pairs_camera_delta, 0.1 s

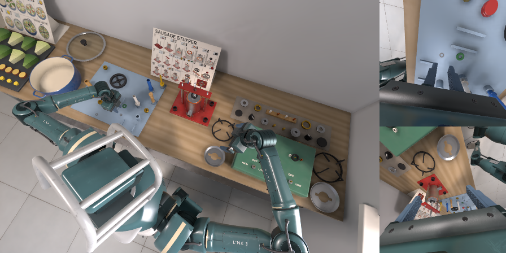R 176 45 794, -29 2 96, -61 76 -20, 110. L -423 -105 1089, -1 36 93, 38 -86 34, 27. Base. Camera 1081, 2 -36 -93

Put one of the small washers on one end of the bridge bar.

R: position x=+0 y=+0 z=+0 | L: position x=-9 y=+11 z=+27 rotation rx=+0.2 ry=-0.2 rz=+0.1 | base forward=+0 left=+0 turn_left=+0.0
